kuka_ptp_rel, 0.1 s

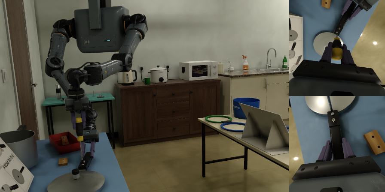R joints 51 -5 -120 49 -8 -41 -63, 526 75 35, 65 15 -74, 23 -97 0, 34. L joints 45 -6 -7 43 -42 -89 83, 629 97 213, 0 0 -100, -53 85 0, 29. Torso joints 629. Base. Camera 1608 592 513, -96 -20 -17, -20 98 -4

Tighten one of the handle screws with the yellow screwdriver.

R: GRIP(0.0)
L: PTP_REL {A1 -1.13, A2 -0.45, A3 -0.16, A4 1.70, A5 5.89, A6 -0.80, A7 6.40}
L: GRIP(0.0)
